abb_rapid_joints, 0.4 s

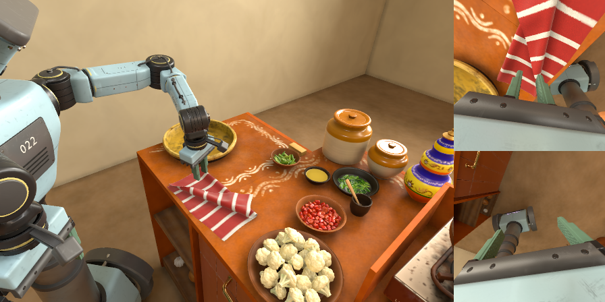R joints 105 63 -81 125 -71 104 -115, 330 -264 1051, 0 0 -100, 0 -100 0, 110. L joints 87 49 -95 109 82 -88 35, 432 245 870, 2 10 -99, -42 -90 -10, 29. Torso joints 228. Camera 631 -466 1486, -13 80 -59, 99 16 0
T_ROB_R: MoveAbsJ [105.1,62.8,-80.5,125.2,-70.7,104.3,-114.6], vmax, fine, tool0;
T_ROB_R: g_MoveTo 110.0;
T_ROB_L: MoveAbsJ [86.8,49.2,-94.6,108.5,81.7,-88.4,35.0], vmax, fine, tool0;
T_ROB_L: g_MoveTo 28.6;
Set_torso [227.7];

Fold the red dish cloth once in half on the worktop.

T_ROB_R: MoveAbsJ [105.0,62.9,-80.6,125.2,-70.8,104.3,-114.7], vmax, fine, tool0;
T_ROB_L: MoveAbsJ [84.9,38.3,-91.1,78.0,87.6,-85.5,33.7], vmax, fine, tool0;
